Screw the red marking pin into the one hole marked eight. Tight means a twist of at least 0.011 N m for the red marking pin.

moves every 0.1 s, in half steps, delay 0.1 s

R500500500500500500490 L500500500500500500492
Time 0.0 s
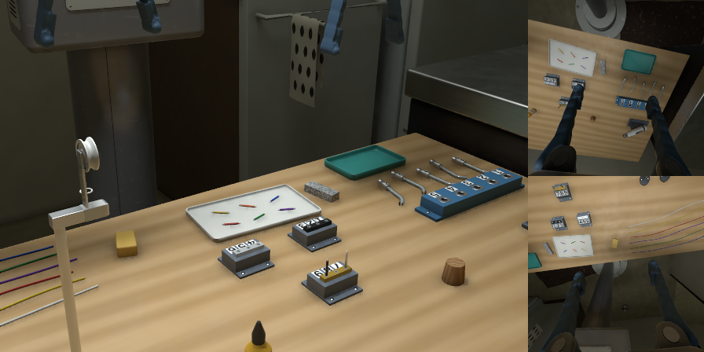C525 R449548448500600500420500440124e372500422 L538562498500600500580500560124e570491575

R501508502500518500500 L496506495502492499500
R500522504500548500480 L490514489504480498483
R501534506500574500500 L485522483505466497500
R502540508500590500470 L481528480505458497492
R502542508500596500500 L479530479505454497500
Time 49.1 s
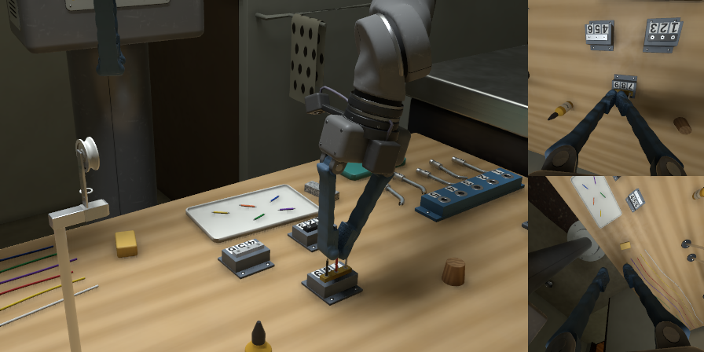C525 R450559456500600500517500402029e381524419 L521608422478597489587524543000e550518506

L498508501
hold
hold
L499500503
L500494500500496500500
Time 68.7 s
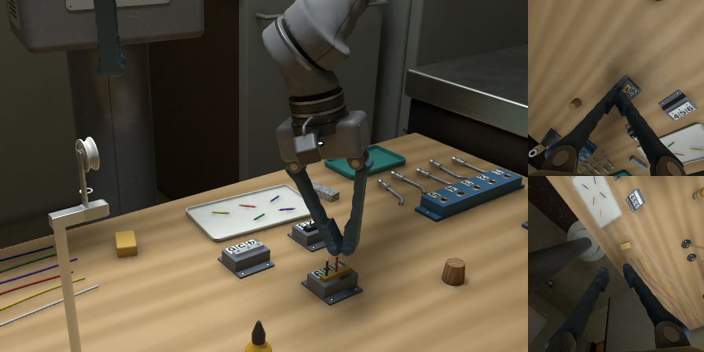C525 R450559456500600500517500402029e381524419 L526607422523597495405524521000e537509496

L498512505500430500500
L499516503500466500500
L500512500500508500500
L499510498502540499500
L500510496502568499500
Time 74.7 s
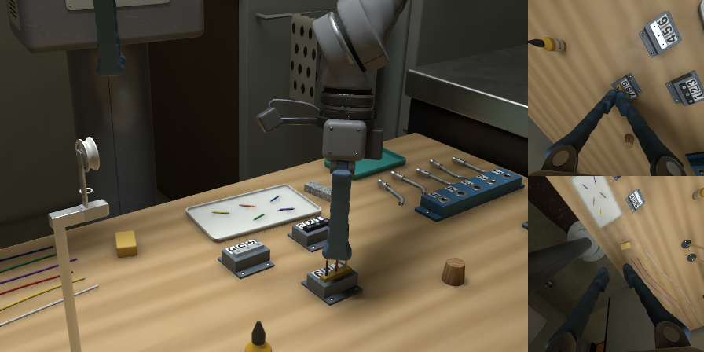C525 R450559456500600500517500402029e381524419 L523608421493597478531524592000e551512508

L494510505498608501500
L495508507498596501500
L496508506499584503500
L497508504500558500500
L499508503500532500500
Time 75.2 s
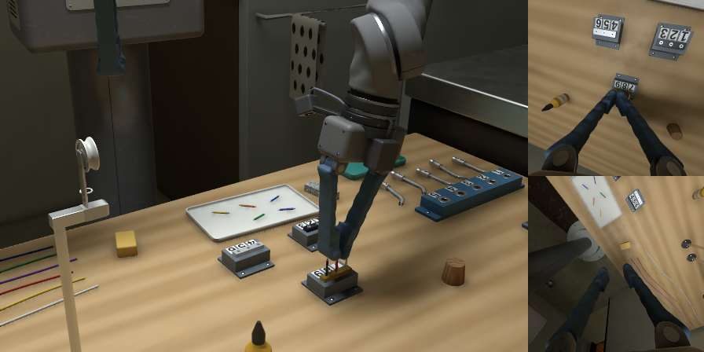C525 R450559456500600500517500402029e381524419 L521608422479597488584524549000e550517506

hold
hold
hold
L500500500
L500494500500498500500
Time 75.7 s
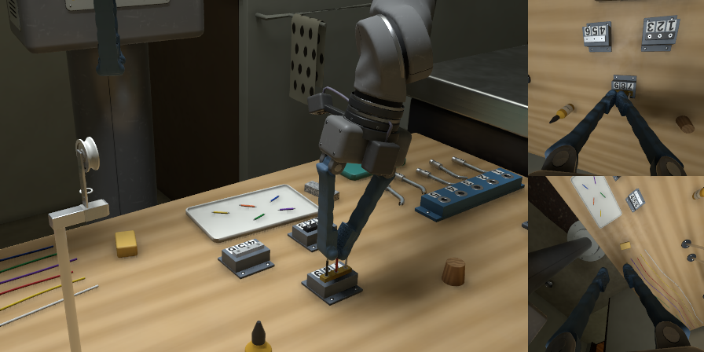C525 R450559456500600500517500402029e381524419 L521608422478597490588524542000e550517506

L501490497499472503500
L502488495495442504500
L504492494494414505500
L506496495492398506500e524472531
L506498495492390506500e516470523
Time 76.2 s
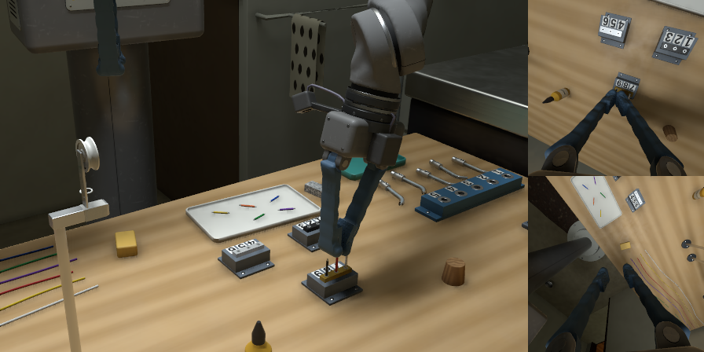C525 R450559456500600500517500402029e381524419 L522607421483596479562527573000e553514510

L505500497492388506500e517490521
L506498499489386505500e517518516
L508498498487382502500e507524505
L511498499488382499500
L508498498488382497500
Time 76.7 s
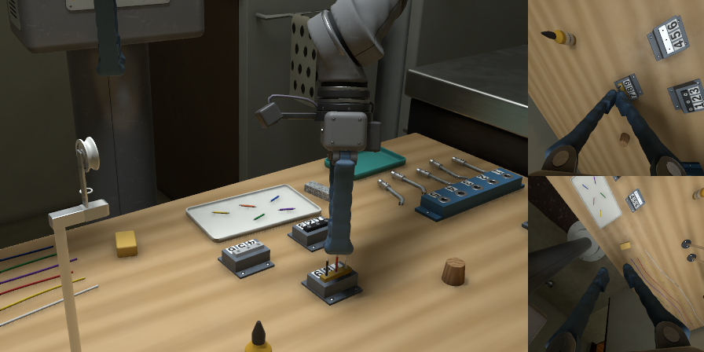C525 R450559456500600500517500402029e381524419 L524606421505594466487534593000e555515512

L507500501489388496500
L508498503491396495500
L505500502493422495500
L504504503
L501506502499482498500
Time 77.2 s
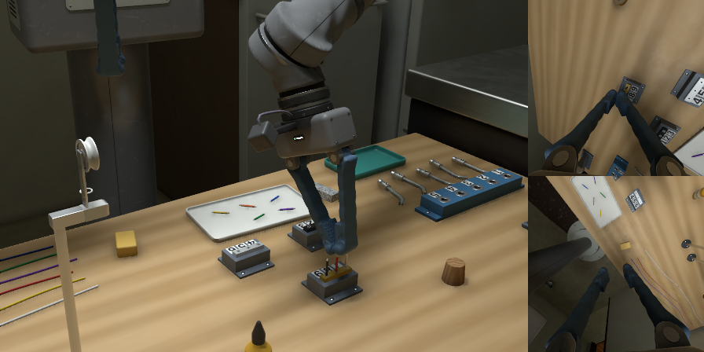C525 R450559456500600500517500402029e381524419 L525606421529591472434541563000e548515504

hold
hold
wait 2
L500506500
L500510500
L500514500
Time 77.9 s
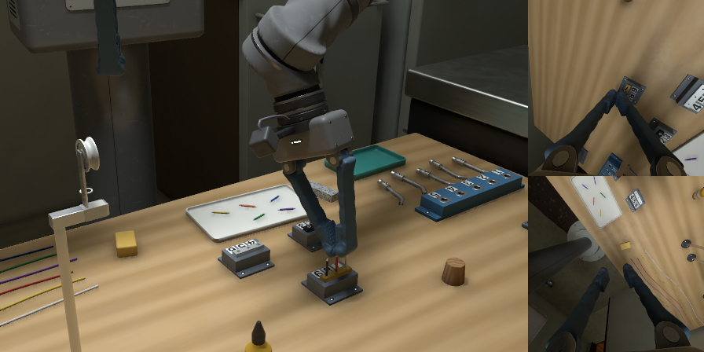C525 R450559456500600500517500402029e381524419 L525607421530591473433540562000e547515503

L500514500
L501518502
L501520502
L501522502
hold
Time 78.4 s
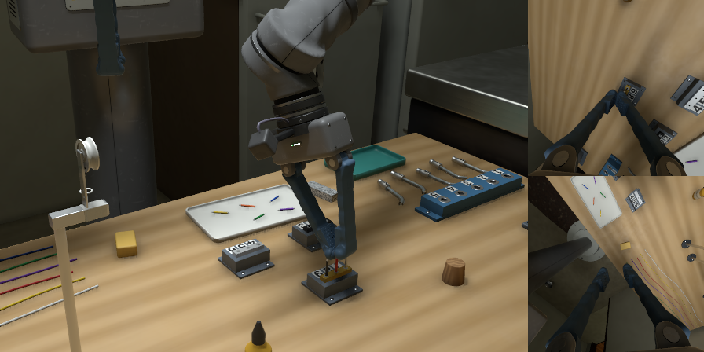C525 R450559456500600500517500402029e381524419 L525608421530591472433541562000e547516503

hold
hold
L504524505
L506528508
L506532508
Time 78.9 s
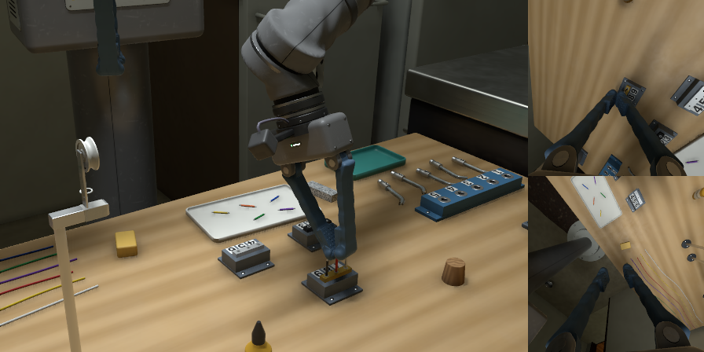C525 R450559456500600500517500402029e381524419 L525608421530591472433541562000e547516503

L506536508502502499500
L505538506502514499500
L503538505503530501500
L503538505503546501500
L500538504503554501500
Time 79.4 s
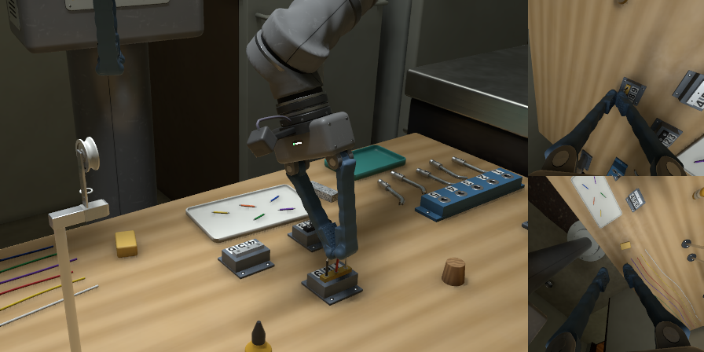C525 R449559456500600500517500402029e381524419 L525608421527591468440542568000e549516505

L500538504503562501500
L500538504504566500500
L500538504504570500500
L498538505504570498500
L498538505503568501500
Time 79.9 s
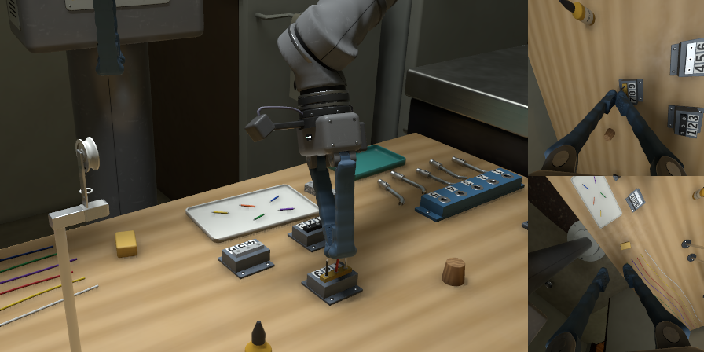C525 R449559456500600500517500402029e381524419 L524608420509591459481542589000e556516514

L498538505503566501500
L499538507503558501500
L499536507503550501500
L501536506503532501500
hold
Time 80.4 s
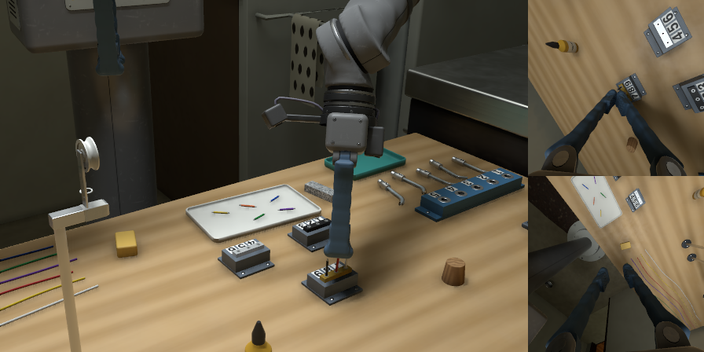C525 R450559456500600500517500402029e381524419 L523608420492591459517542589000e560517518

hold
hold
hold
L502540508504504500500
L502542508504510500500
L500544509504518500500
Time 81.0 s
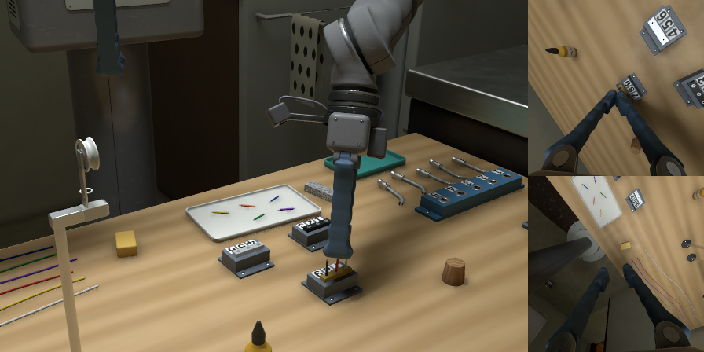C525 R450559456500600500517500402029e381524419 L523608420491591459521542588000e560518518

L500546509503524501500
L498546510502530499500
L499546512504536500500
L499546512504540500500
L498546510504540500500
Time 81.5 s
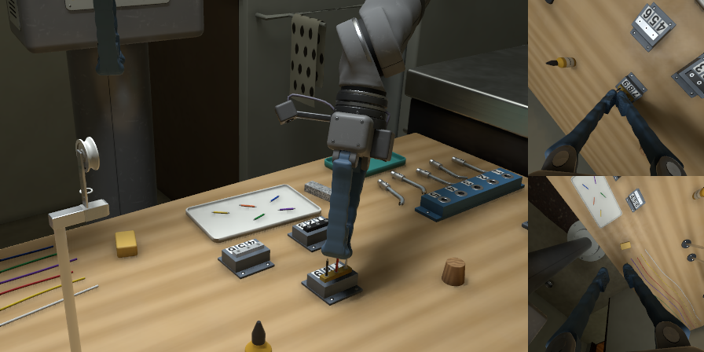C525 R449559456500600500517500402029e381524419 L523608421483591461538542582000e560520519

L498546510504538500500
L498546510504532500500
L498546510504522500500
L500546509504512500500
hold
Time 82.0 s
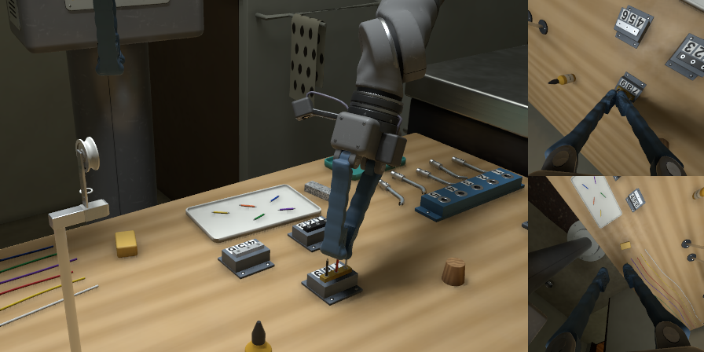C525 R449559456500600500517500402029e381524419 L522608421475591466556542571000e560522519

hold
hold
L500536509
L499528507
L498518505
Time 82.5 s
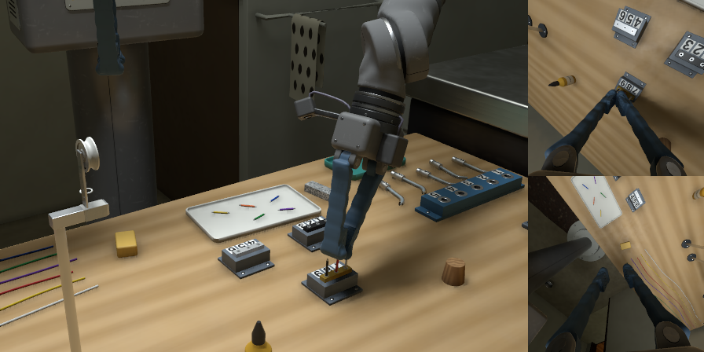C525 R450559456500600500517500402029e381524419 L522608421475591467557542571000e560522518

L498510501
L498498501
L500486500
L500460500
L503434501500500500540
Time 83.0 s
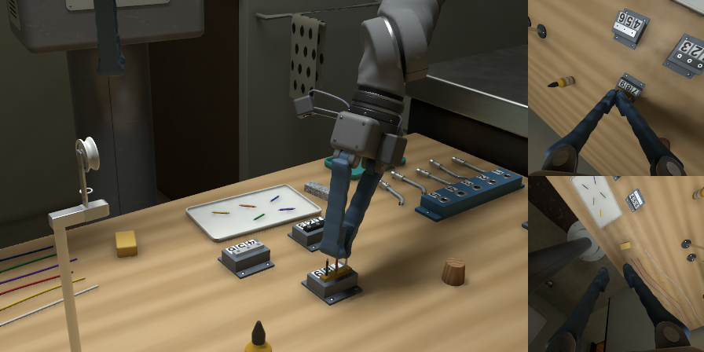C525 R450559456500600500517500402029e381524419 L522607421475591468557541572000e560520518

L511418513500500500540
L522412527500500500540e517444536
L535416545500500500540
L545424556500500500540
L547436560503500501540
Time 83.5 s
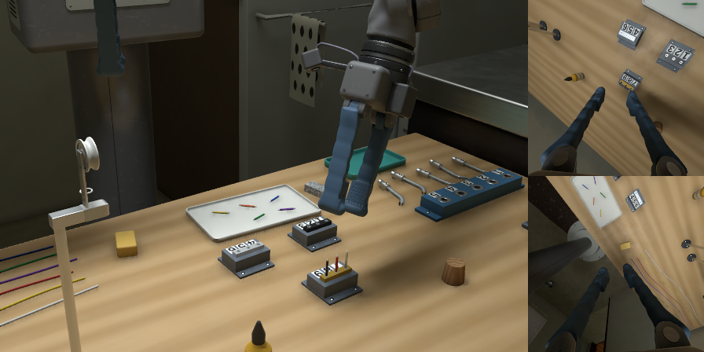C525 R450559456500600500517500402029e381524419 L526590426475591467557541571052e564510527

L542448555503500501540
L528466535503502501538
L513484518500502500500
L504496505
L501500502500500500500
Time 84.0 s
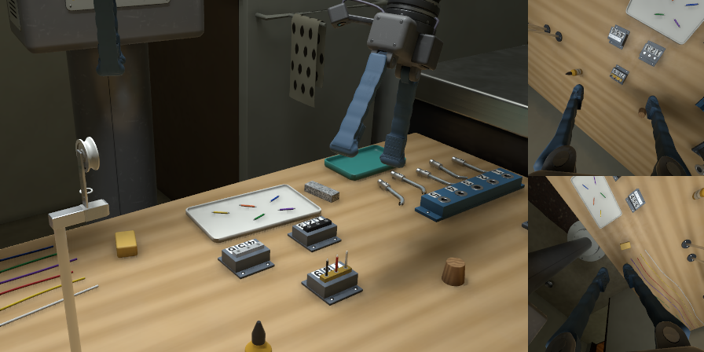C525 R450559456500600500517500402029e381524419 L532581434475591468557541571124e567506535

hold
hold
hold
hold
hold
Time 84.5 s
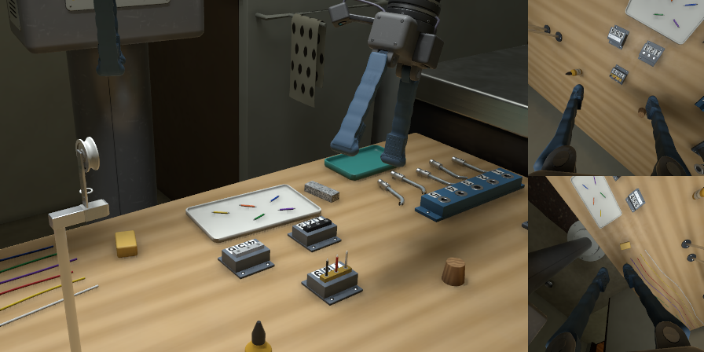C525 R450559456500600500517500402029e381524419 L533581435475591468557541571124e568506536

hold
hold
hold
hold
hold
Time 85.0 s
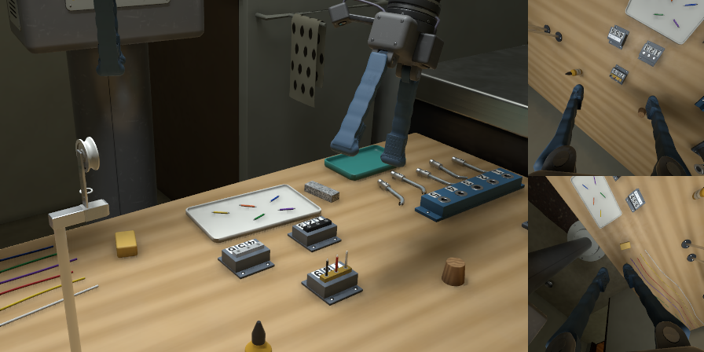C525 R450559456500600500517500402029e381524419 L533581435475591468557541571124e568506536

done
